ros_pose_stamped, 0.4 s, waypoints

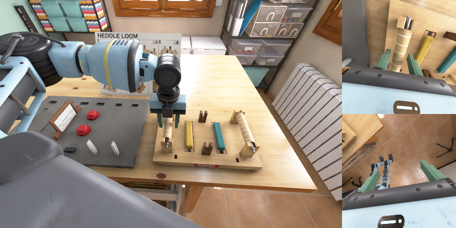R 326 -378 270, 0 0 -100, 0 -100 0, 110. L 455 180 80, -1 0 -100, 35 -94 0, 46. Base. Head 24 45. Camera 144 33 474, 65 29 -71, 40 -91 0
right_pose: {position: {x: 0.3258, y: -0.3778, z: 0.2698}, orientation: {x: -1.000, y: -0.001, z: 0.000, w: 0.000}}
right_gripper: {position: 0.1100}
left_pose: {position: {x: 0.4553, y: 0.1798, z: 0.0798}, orientation: {x: 0.984, y: 0.177, z: -0.003, w: 0.001}}
left_gripper: {position: 0.0459}
base: {forward: 0.0000, left: 0.0000, turn_left: 0.000}
head: {pan: 0.416, tilt: 0.784}

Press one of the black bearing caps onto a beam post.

right_pose: {position: {x: 0.3257, y: -0.3777, z: 0.2703}, orientation: {x: -1.000, y: 0.000, z: 0.000, w: 0.000}}
left_pose: {position: {x: 0.4453, y: 0.1936, z: 0.1326}, orientation: {x: 0.984, y: 0.176, z: -0.002, w: 0.001}}
base: {forward: 0.0001, left: -0.0005, turn_left: 0.000}
head: {pan: 0.413, tilt: 0.784}
